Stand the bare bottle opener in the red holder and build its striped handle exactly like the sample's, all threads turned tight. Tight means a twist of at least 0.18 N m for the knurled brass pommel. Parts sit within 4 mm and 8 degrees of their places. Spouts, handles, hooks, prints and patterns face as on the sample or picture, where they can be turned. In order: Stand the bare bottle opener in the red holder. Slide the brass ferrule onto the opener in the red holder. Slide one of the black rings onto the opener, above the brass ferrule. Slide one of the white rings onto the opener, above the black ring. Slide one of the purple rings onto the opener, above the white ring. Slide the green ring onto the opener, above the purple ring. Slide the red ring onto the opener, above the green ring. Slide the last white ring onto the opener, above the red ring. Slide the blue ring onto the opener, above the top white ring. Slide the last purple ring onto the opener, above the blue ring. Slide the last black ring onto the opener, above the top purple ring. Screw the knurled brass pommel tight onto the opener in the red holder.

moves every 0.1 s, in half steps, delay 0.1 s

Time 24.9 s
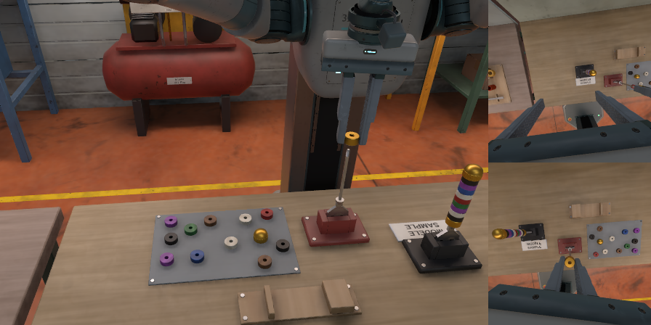C536 R547592396500600501401500513024e464527412 L617562393500600500401500487128e687516435

R499494502
hold
hold
R498518504
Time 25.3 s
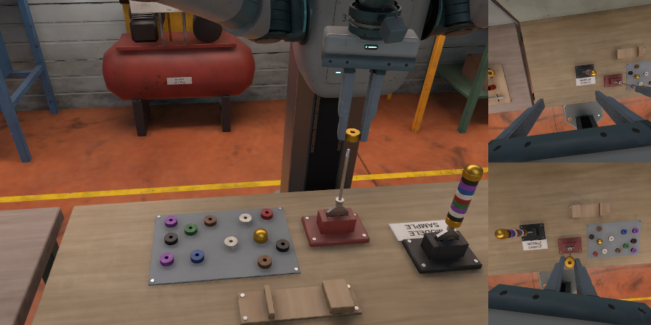C536 R547591396500600501401500513024e464526413 L617562393500600500401500487128e687516435

R498536504e498514495
R498540504
R499526502
R501512503
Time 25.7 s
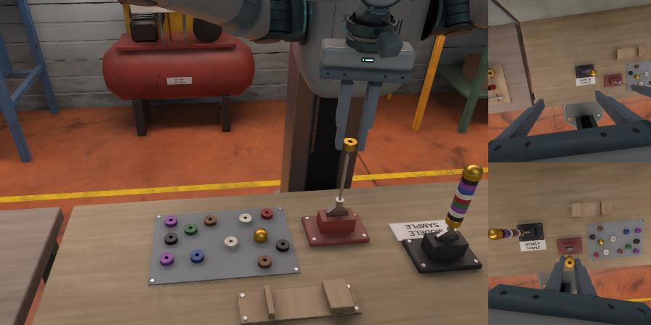C536 R547596396500600501401500513024e464527412 L617562393500600500401500487128e687516435

hold
hold
hold
R499512502
R499530502
